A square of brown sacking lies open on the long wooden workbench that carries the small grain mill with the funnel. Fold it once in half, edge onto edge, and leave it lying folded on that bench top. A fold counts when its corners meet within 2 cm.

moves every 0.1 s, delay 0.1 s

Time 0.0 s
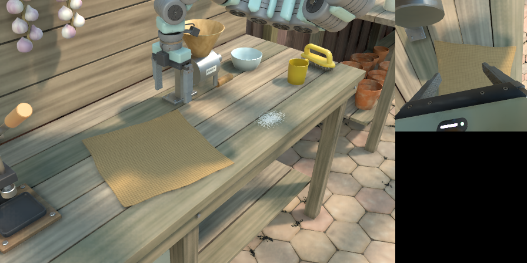C535 R481652511500600500575500434110e531585532

hold
B503496500
B510486500
B520474500
B527464500
B531460500
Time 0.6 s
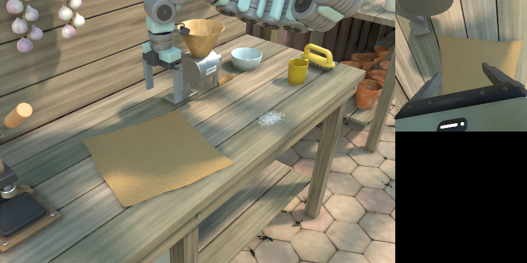C535 R468652512500600500575500434110e518585533

B530460500
B526466500
B518476500
B508490500
hold
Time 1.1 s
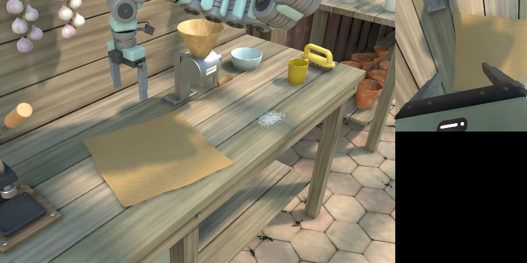C535 R448652513500600500575500434110e498585534

hold
hold
hold
hold
R489501497500503500460
R477502494500506500460
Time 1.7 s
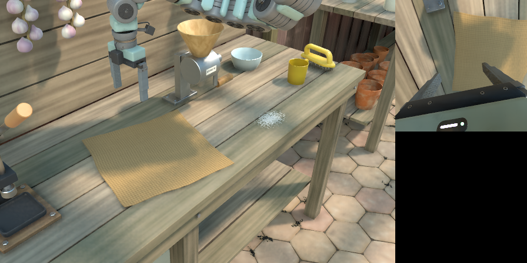C535 R449652513500600500574500433110e497585533

R467506491500508500460
R463512490500510501500
R462518488501511501460
R462522489501510501460
R466525488501509501460
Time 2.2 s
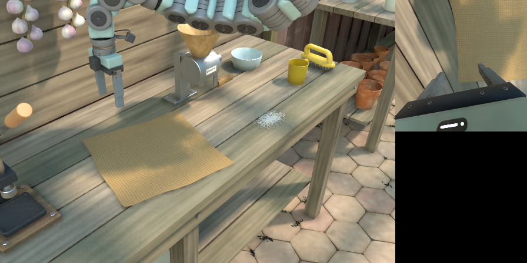C535 R430658508501600499562498422081e482585510

R469526489501508502460
R475524491502507501465
R480520493502505501500
R486513496501503502500
R494506499
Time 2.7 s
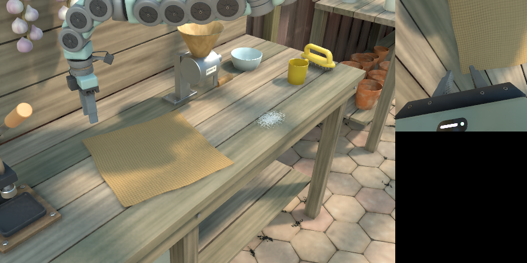C535 R417670503501600500553499415036e468579498

hold
hold
hold
R500502500
R501507499
